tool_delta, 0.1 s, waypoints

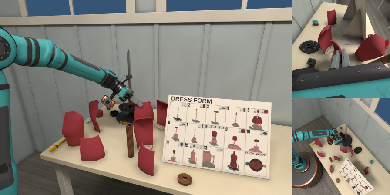R -37 409 925, 78 56 -27, -13 -29 -95, 7. Base. Camera 582, -1 37 93, 100 2 0

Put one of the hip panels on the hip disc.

R517432414502501498493
